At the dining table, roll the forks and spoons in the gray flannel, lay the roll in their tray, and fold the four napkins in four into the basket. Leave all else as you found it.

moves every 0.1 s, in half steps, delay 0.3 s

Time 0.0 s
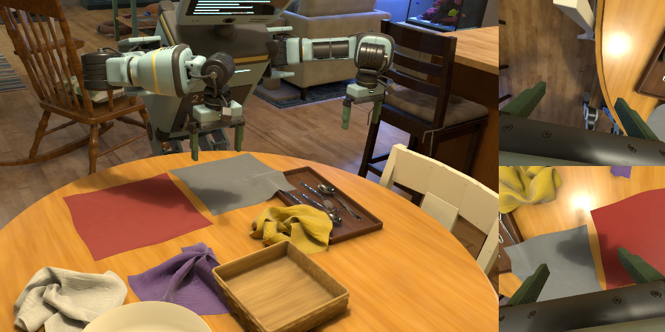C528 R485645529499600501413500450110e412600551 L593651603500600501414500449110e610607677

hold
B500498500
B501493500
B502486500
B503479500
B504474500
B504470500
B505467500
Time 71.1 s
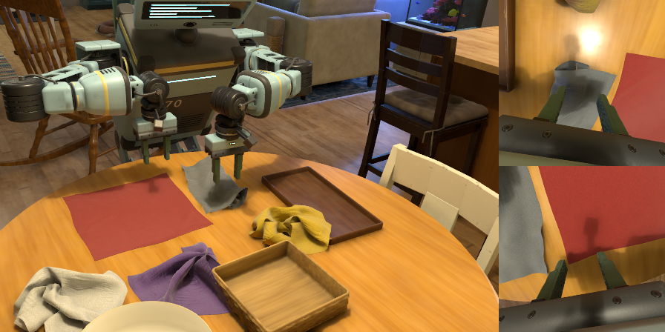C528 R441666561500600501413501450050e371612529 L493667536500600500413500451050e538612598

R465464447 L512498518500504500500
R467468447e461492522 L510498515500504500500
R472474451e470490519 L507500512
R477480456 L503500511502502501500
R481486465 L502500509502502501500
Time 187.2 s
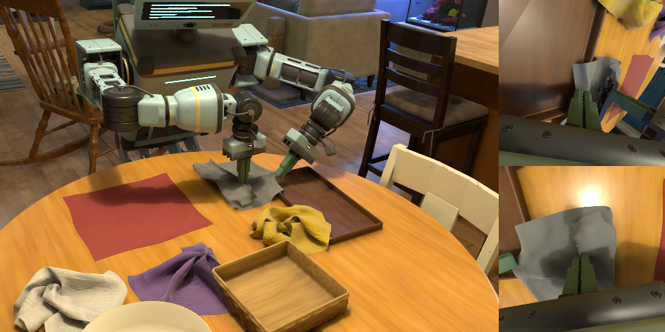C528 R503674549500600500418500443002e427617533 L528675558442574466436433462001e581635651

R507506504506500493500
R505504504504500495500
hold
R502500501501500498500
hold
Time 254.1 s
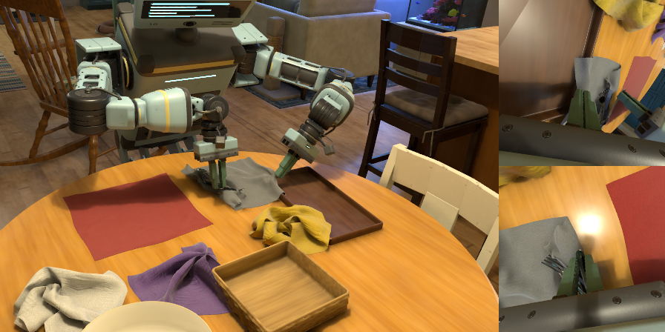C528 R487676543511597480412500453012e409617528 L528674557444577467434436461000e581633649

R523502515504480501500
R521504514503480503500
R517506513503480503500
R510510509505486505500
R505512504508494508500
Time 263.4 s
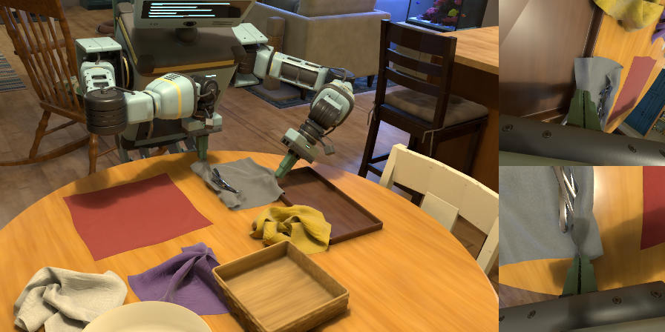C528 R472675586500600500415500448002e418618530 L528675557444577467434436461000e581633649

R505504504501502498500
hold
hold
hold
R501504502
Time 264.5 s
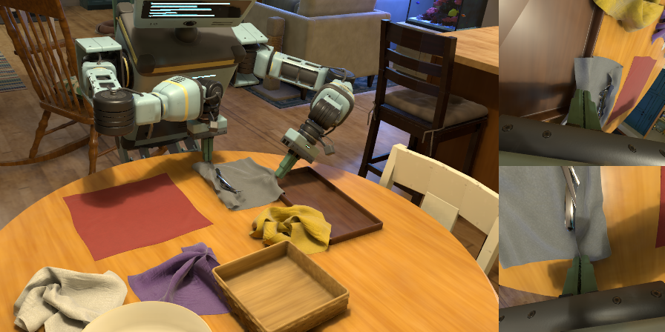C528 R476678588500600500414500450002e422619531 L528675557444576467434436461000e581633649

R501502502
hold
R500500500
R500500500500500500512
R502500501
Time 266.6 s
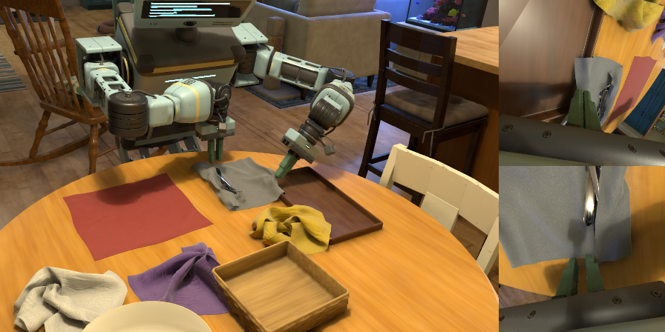C528 R482681592501600499414500450014e431621535 L528675557444577467434436461000e581633649

R502490501498500499500
hold
hold
hold
R518498503497500497516
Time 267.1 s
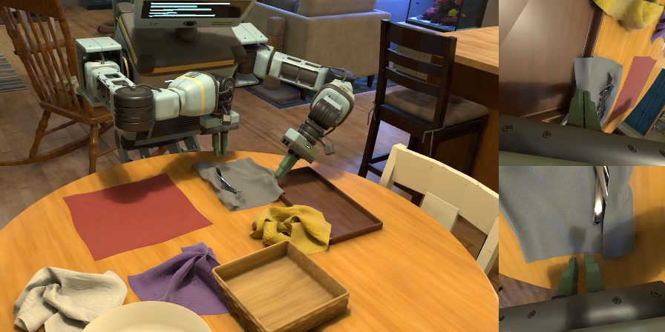C528 R485676593502600496414500450014e433618536 L528675557444576467434436461000e581633649

R539494509493500496500
R556494514489500495500
R566496516490500493500
R570500516490500493500e553486540
R567502514491500495500
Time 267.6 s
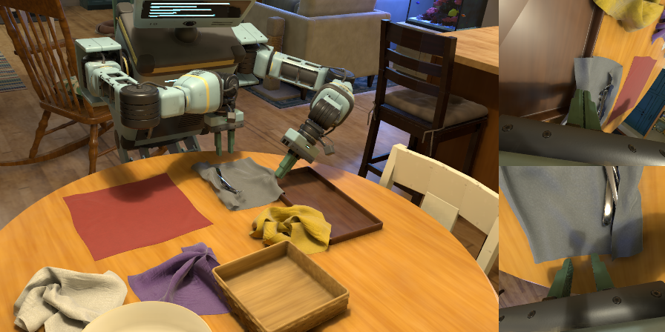C528 R490675594504600492414500450030e437617538 L528675557444577467434436461000e581633649

R559506512
R547512509
R536512506
R526510505
R513506504
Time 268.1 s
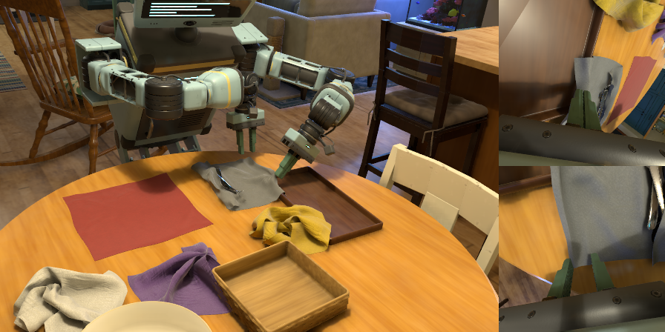C528 R507676598508599485413499450030e450615549 L528675557444576467434436461000e581633649

hold
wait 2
R500506500501500498489
R500514500
R498518499500500500500
R498520499
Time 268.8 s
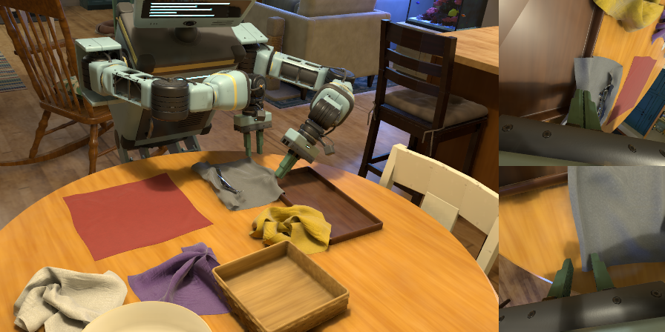C528 R512678599508599485414500450030e453617552 L528675557444576467434436461000e581633649

R500518500
R501516498
R500514500
R500510500
R500508500
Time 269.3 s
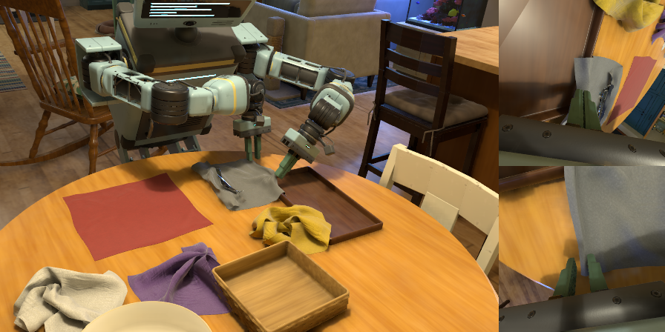C528 R511682599509598485414500450019e453619552 L528675557444576467434436461000e581633649

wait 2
R500508500500500500495
hold
R500508500500500500495
R500508500502500501495
hold
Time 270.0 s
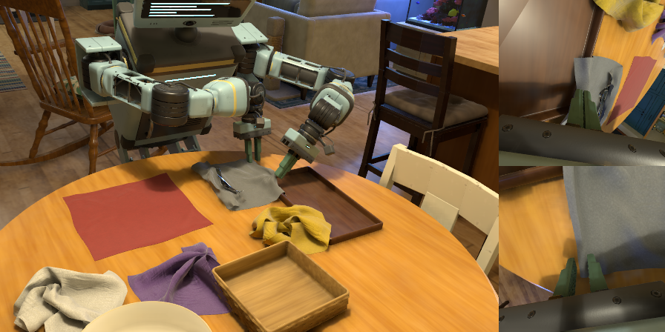C528 R511684599509598485414500450017e453620552 L528674557444577467434436461000e581633649

R500508500500500500497
hold
R500508500500500500497
hold
hold
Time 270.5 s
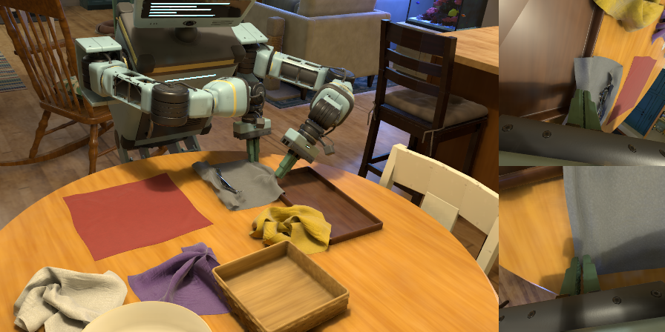C528 R511684599509598485414500450006e453620552 L528675557444577467434436461000e581633649

hold
R498492501500500500497 L499496498501500498500
R494476500e497480497 L497490497501500496500
R490458499e493470494 L493482496504500495500
R487448496500500500504 L491478495504500493500
R483446493 L487474494507500490500
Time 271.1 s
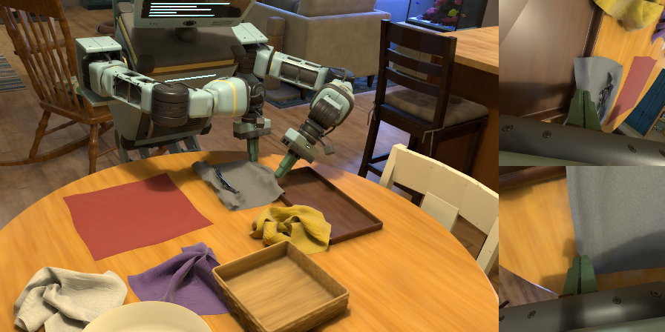C528 R511683599509598485414500450001e453620552 L528674557445577468434436461000e581633648

R480446490 L486470492508500488500
R479450488 L482468491508500486500
R475450485 L480466490508500486500
R471454484 L479466488509500482500
R467456483 L475468485512500480500
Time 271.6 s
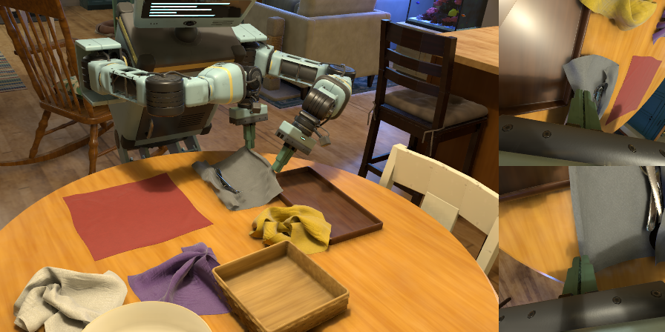C528 R507670598509598485414500450002e450612549 L525668555451582471429443458000e579627643

R466458482e470472479 L471470484512500479500
R464462480e464474480 L469472483512500479500e480478467
R461466477 L467474483512500479500e459452445
R457472475 L464478480512500479500e454448443
R455476475 L463478477510500480500
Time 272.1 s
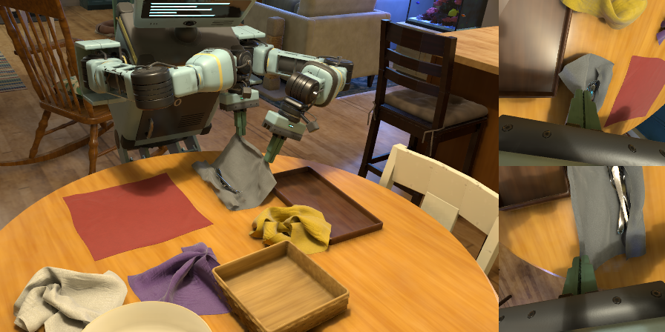C528 R500658593509598485414500450002e443606544 L519659552466592480421460453000e574618630

R453482474 L462488481511500482500
R454480472 L462484479509500484500
R454486472 L462490479508500486500
R459490476 L466492480508500488500
R464494480 L469494483507500490500
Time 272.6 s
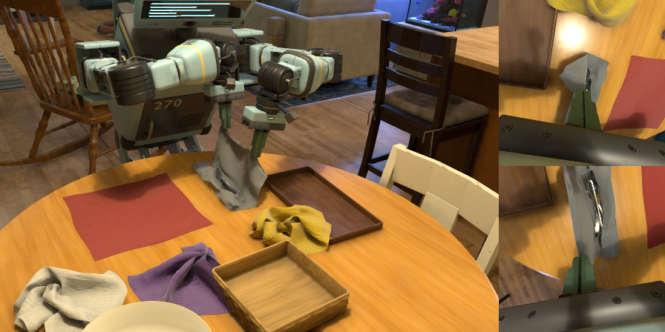C528 R488650587509598485414500450002e432602537 L510653546483598490416480450000e562608616

R473498486 L479498488505500491500
R480500490 L484498491502500494500
R489500495
hold
hold
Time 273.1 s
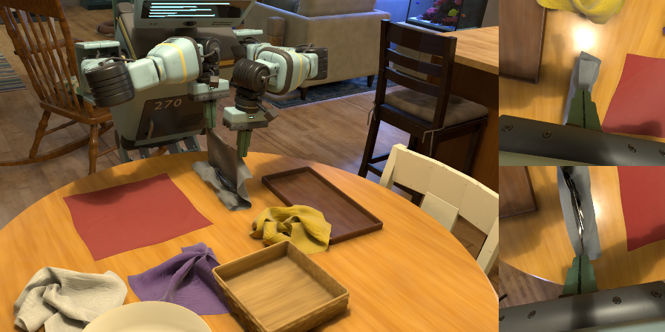C528 R478648581509599485414500450002e421602533 L501651541494600496414493449000e549604606

hold
hold
hold
hold
hold
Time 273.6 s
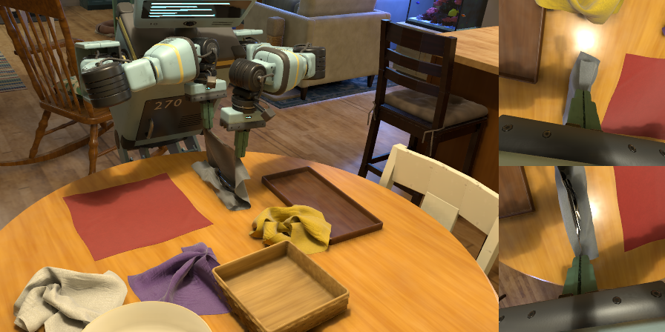C528 R477648580508599485414500450002e419602532 L500651541495600496414494449000e548603605

hold
hold
hold
hold
hold
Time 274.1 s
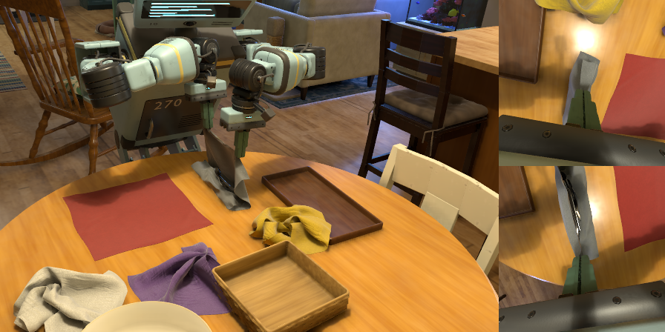C528 R477648580509599485413500450002e419602532 L500651541495600496414494449000e548603605

hold
hold
hold
R490502493 L490502493
R475504485 L479504486
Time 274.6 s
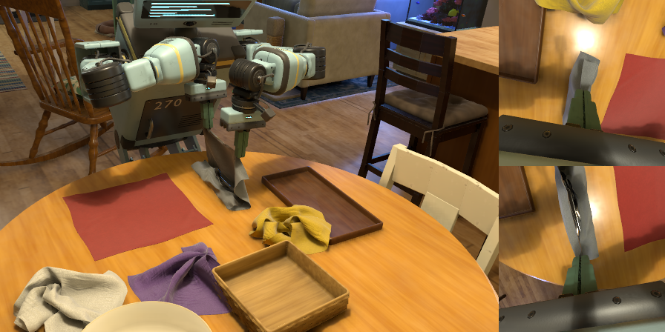C528 R477648580509599485413500450002e419602532 L500651541495600496414494449000e548603605

R463508477 L470506481
R459514476 L467508478
R457518475 L465512478e466500482
R456522477 L463518477499500504500
R460528479 L464522480496500505500
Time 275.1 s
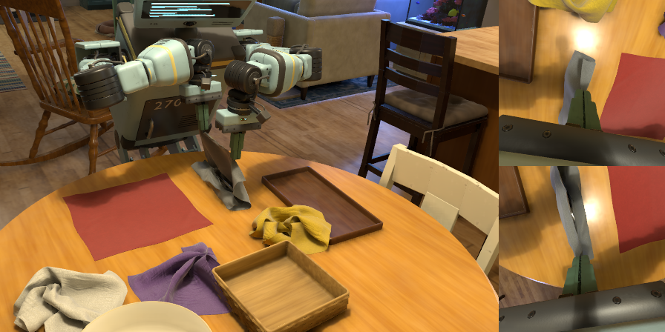C528 R472649577509599485413500450002e414603530 L497652538495600497414494449000e544604603

R464534480 L466528480496500505500
R466538480 L469534483496500505500
R468540481 L471538484496500507500
R471542484e455524496 L475540485495500509500
R477544487e463524498 L477544485493500510500
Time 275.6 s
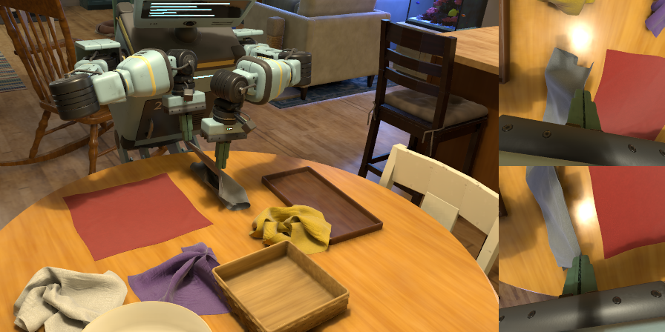C528 R462655571509599485414500450002e400609527 L487657533492600495414491449000e537607598

R480548488e471530500 L479546488492500512500
R484550489e475530501 L484544491492500512500
R486550492 L490544493492500512500
R489546495 L493542496495500511500
R494542498 L497538497496500507500
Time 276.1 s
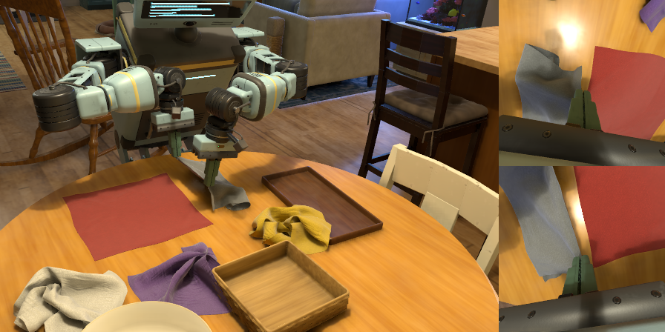C528 R454667567509599485414500450002e390617526 L480668529484598490415481450000e535615596

R500538500 L498534499
R502528501 L502528501499500502500e505510504
R502518501 L502520501
R502510501 L502510501
hold
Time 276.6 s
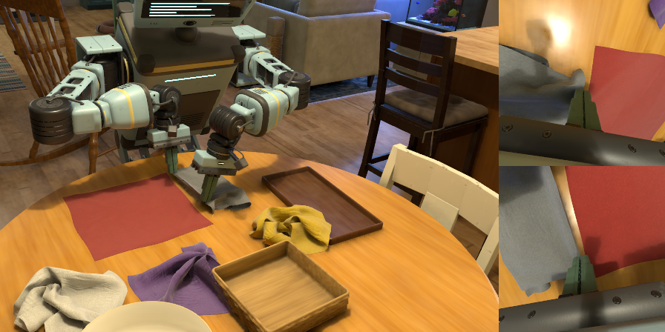C528 R452679566509599485414500450002e386625527 L479679528477596486417473451000e537623597

hold
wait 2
R499500502504500501500 L499500496497500503500
R498500501507500504500 L501498490496500507500
R498500501509500505500 L501498488495500509500
R498498501511500505500 L501500488493500509500
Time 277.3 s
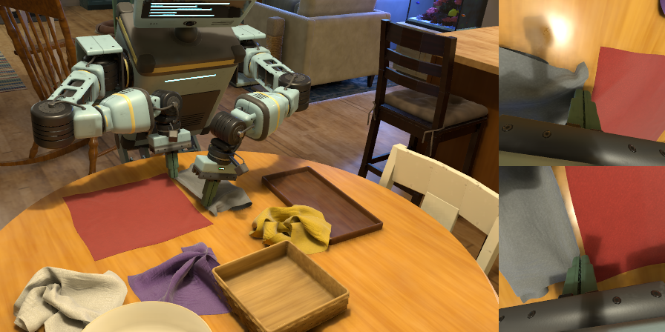C528 R452682566509599485413500450002e386626527 L479682528476596486417472451000e538624598

R495500503509500505500 L501500490493500509500
R495500503507500504500 L500498492496500507500
L502498494
hold
hold
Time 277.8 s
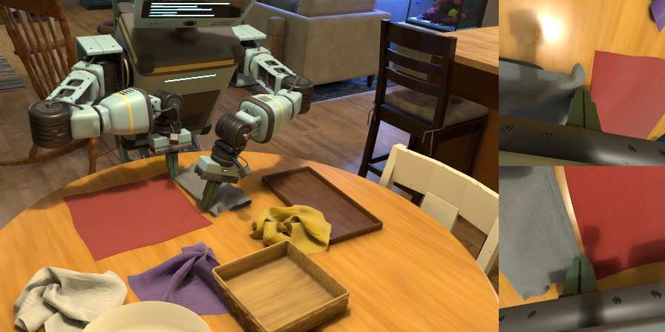C528 R452682566505600492413501450002e385626527 L479682526469593482420464453000e540626599

R495502503503500503510 L503500497498498499512
L502500494
R494502500503500503500 L499500496
R495500496503500503500
R497500497503500503500 L496500499
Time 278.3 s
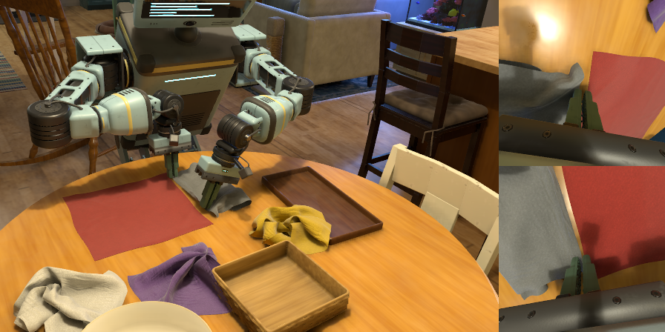C528 R452682566504600494413501450005e384626527 L478682525467593481420462453004e540627599

hold
L498500499
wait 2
R493500496502500501500 L497500497499500502500
R483500493504500501500 L493498494497500503500
R479498492504500501500 L492496492496500507500
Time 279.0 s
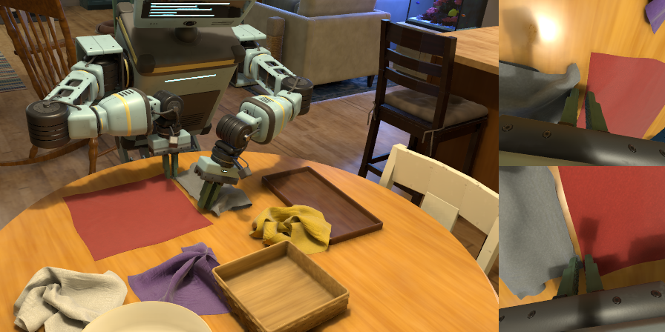C528 R451682565502600497413500450012e384626527 L478682525468593481420462453012e539627599

R481494493503500503500 L492490492496500507500
R491484495503500503500 L499484496
R500476500 L504476499500500500500
R504474501e507480498 L508476502501500498500
R505478504e507480496 L505480504
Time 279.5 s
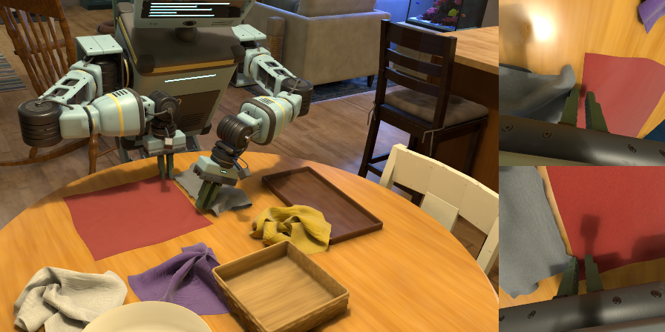C528 R447682564501600499413500450012e378626528 L477681523464591479422458454012e539628599

R505484504 L503486503502500499500
R503490503 L504488501
R502494501
hold
hold
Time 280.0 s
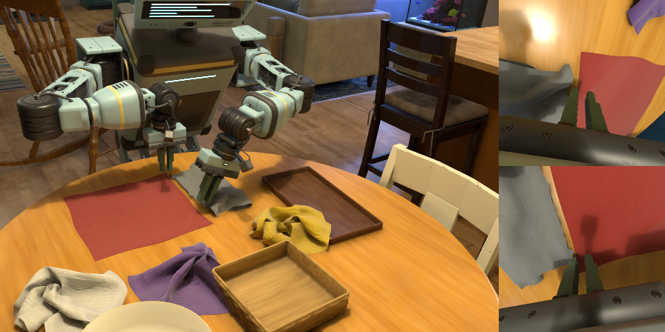C528 R448676564500600500413500450012e380622527 L478676523465591479422459453012e540625599

hold
R515496513500500500540 L515498504504500493540e500484500
R532492526500500500540 L532494511508500486540
R548490536500500500540 L546490515512500479540
R555490542500500500540 L553490517513500475540
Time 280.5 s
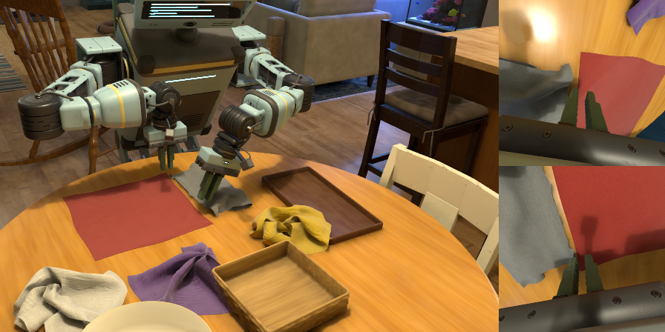C528 R448675565500600500413500450012e380622527 L478675523465591480421460453014e540625599

R558488545500500500537 L555486518514500473536
R556488545 L555488518515500475500
R551490539 L550490516515500477500
R543490533 L540490513512500480500
R532492526 L530492511509500484500e492476498
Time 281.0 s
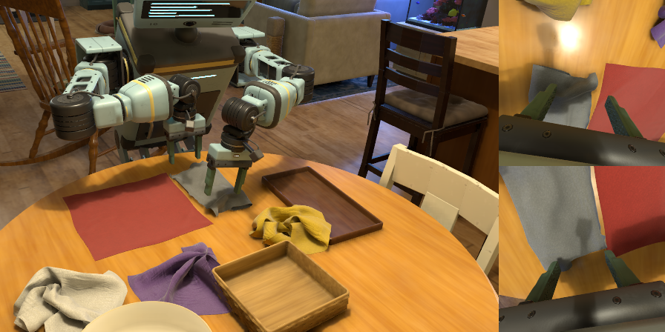C528 R462672575500600500413500450079e399620526 L491672528485598491415483450085e540617599

R522494519 L523494506505500489500
R512498510 L513496504504500495500
hold
hold
R500500500
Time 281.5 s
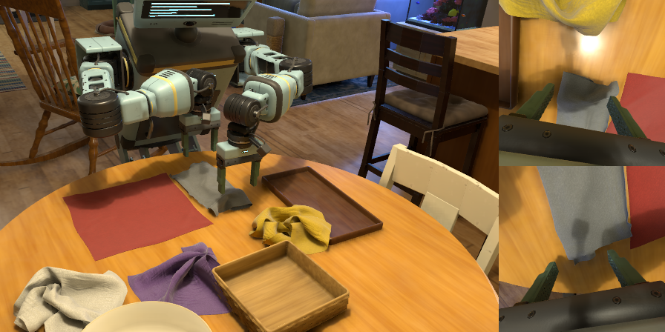C528 R471670583500600500413500450080e415619529 L500670531499600499414499449086e538612598

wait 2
R502510501500500500494 L500512500500500500495
R502522501 L502522501
R502532501 L504532501
R502536501 L504536501
R502538501e498516499 L502540501
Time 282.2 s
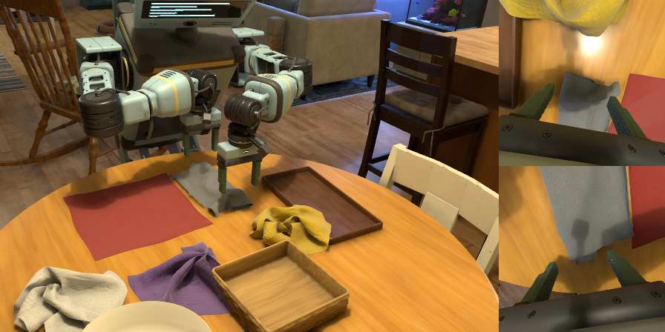C528 R471671583500600500413500450076e415620529 L501670531499600500414499449081e538612598

R500536500 L500538500
R500530500 L500532500
R500526500 L500528500
R500518500 L500520500
R500514500 L500516500
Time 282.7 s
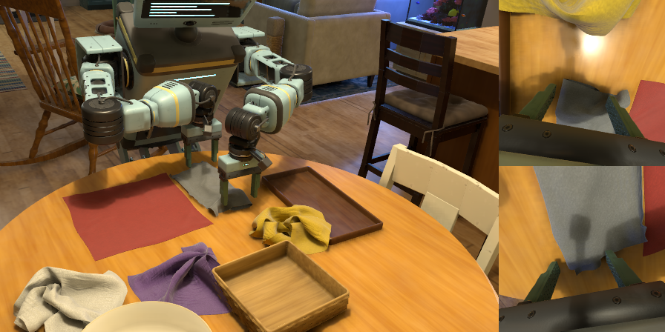C528 R471680583500600500413500450074e416624529 L501680531500600500414500449081e539617598

hold
hold
hold
R500504500501500498495 L500504500501500498495
hold
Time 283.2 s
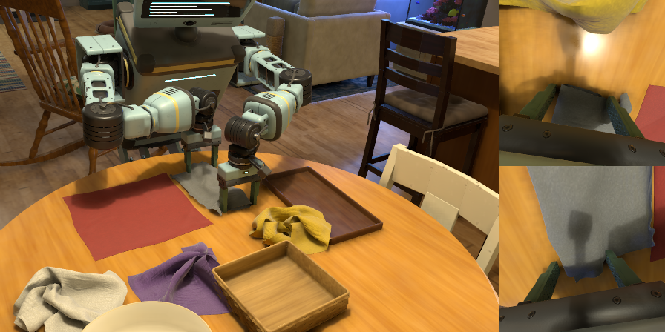C528 R471684583500600500413500450074e415627530 L501685531499600500414499449081e539620598

R500504500502500499495 L502504501501500498495
R500504500502500501495
L502504501500500500495
R502504501501500498495
L502504501501500498495
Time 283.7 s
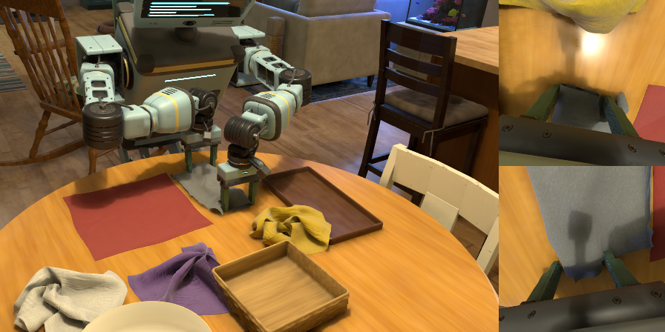C528 R471684583500600500413500450064e415627529 L501685531500600499414499449071e539620598

R502504501502500499495
L502502501501500498495
R502504501501500498495
L502504501502500499495
R500504500501500498495
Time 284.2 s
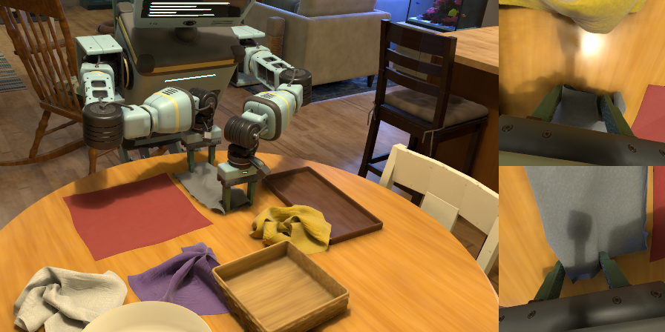C528 R471684583500600500413499450055e415627529 L501685531500600499414499449061e539620598

L502504501500500500495
R500504500502500501495
L502504501501500498495
R502504501501500498495
R502504501501500498500 L502504501501500498495
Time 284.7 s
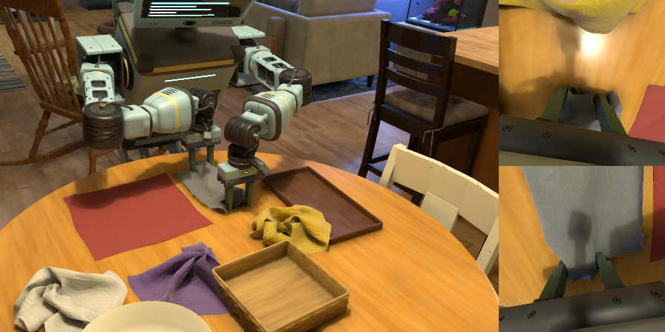C528 R471684583500600499413500450045e415627529 L501685531499600499414499449047e539620598

R502504501502500499495
L502504501502500501495
R500504500500500500497
L502504501500500500497
hold
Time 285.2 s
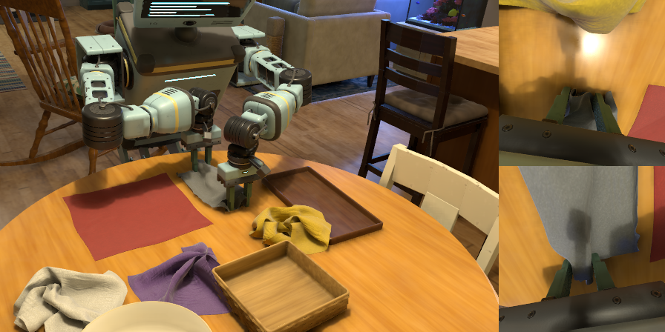C528 R471684583500600500413500450031e415627529 L501685531500600499414499449033e539620598

L502504501501500498500
hold
hold
R499504502502500501492 L502504501500500500492
hold
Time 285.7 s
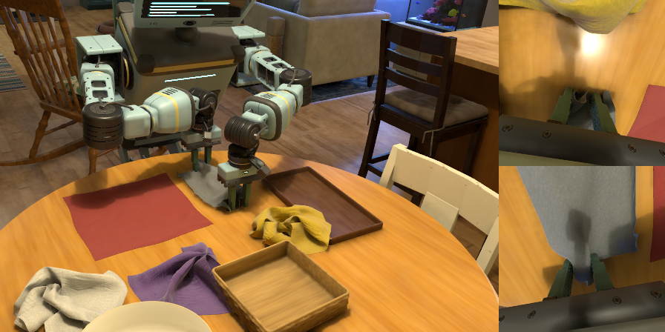C528 R471684583500600500413500450029e415627529 L501685531500600499414499449030e539620598

R500504500501500498492 L502504501502500499492
R502504501501500498492
L500504500500500500493
R500504500500500500493 L500504500500500500500
L501504502500500500497
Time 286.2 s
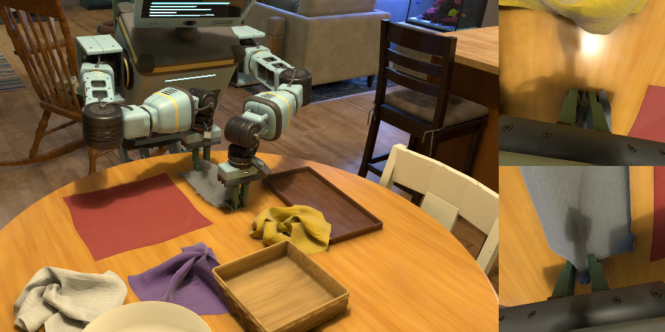C528 R471684583500600500414500450017e415627529 L501685531500600500414500449015e539620598

R501504498502500501495
L499504502502500499497
R501504498499500502500 L500504500
R501504498499500502497
hold
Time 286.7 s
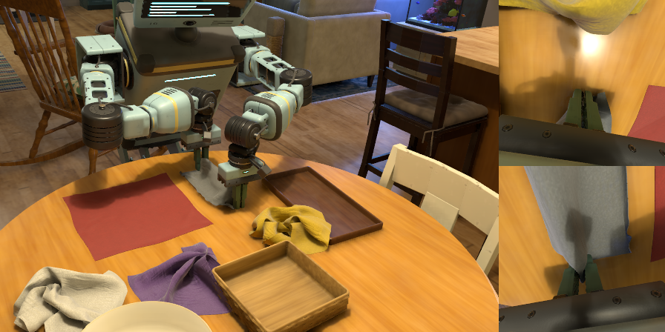C528 R471684583501600500414501450011e415627529 L501684531500600499414499449004e539620598

R500504500500500500497
R498504499500500500497
R500504500500500500497
R500504500500500500497
hold
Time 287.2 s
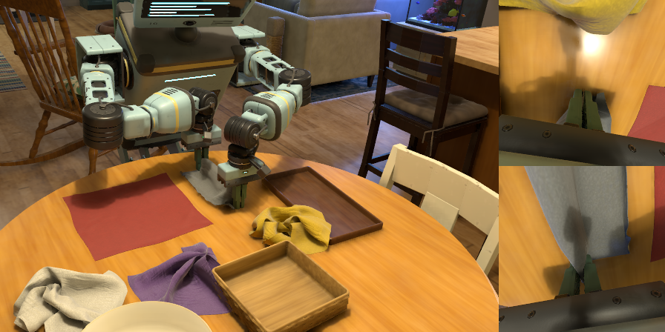C528 R471684583500600500413500450008e415627530 L501684531500600500414500449003e538620598

hold
R500498500 L500498500
R500492500 L500492500
R500486500502498501497 L500486500
R500480500 L502480501
R500478500 L500476500
R500476500501500498497 L500478500
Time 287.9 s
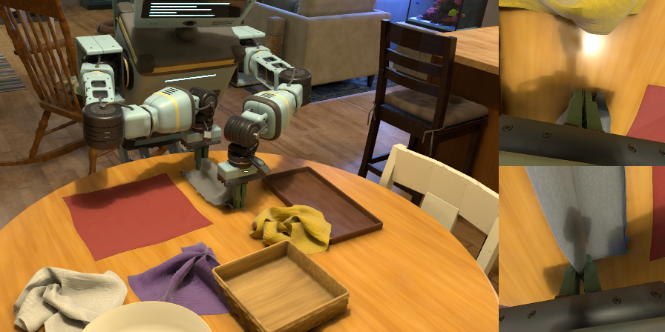C528 R471683583500600500413500450008e415627529 L501684531500600500414500449003e538620598

R500478500 L500478500e500484500
R500478500 L500478500e501480502
R499480502 L500480500
R499484502 L500484500
R500488500 L500486500
